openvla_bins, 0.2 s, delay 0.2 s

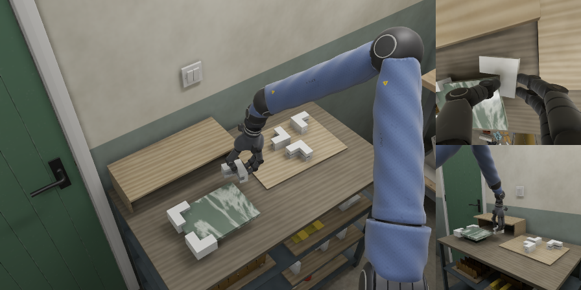R 90 87 1589, -16 74 66, 93 -11 36, 30, tips 0 -27 176, 15 25 178, -15 25 178. Base. Camera 1305, -4 -71 -71

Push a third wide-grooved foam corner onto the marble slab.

125 134 132 129 117 117 26 128 128 128 128 128 128 128 128 128 128 128 128
